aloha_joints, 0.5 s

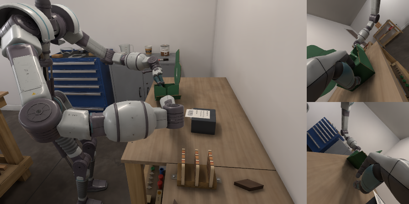R joints 46 52 -43 79 134 -69 -106, 663 -266 65, 23 57 -79, -16 82 55, 3, tips 21 41 153, 24 75 155, 9 54 93. L joints 40 46 -42 95 116 -46 -86, 640 109 43, 28 -51 -81, -1 84 -54, 0, tips 19 -51 151, 25 -75 155, 9 -56 77. Torso joints 552. Base. Camera 584 -1106 559, -1 89 -45, 100 -2 -6
[0.689, 0.796, -0.738, 1.667, 2.018, -0.811, -1.498, 0.00, 0.019, -0.051, 0.151, 0.025, -0.075, 0.155, 0.009, -0.056, 0.077, 0.807, 0.901, -0.742, 1.374, 2.334, -1.206, -1.855, 0.02, 0.021, 0.041, 0.153, 0.024, 0.075, 0.155, 0.009, 0.054, 0.093, 0.552, 0.000, 0.000, 0.000]

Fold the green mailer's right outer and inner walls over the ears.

[0.693, 0.782, -0.752, 1.646, 2.006, -0.816, -1.503, 0.00, 0.024, -0.063, 0.147, 0.027, -0.056, 0.148, 0.009, -0.056, 0.078, 0.802, 0.829, -0.740, 1.388, 2.341, -1.184, -1.849, 0.02, 0.021, 0.041, 0.153, 0.024, 0.075, 0.154, 0.009, 0.054, 0.093, 0.551, 0.000, 0.000, 0.000]
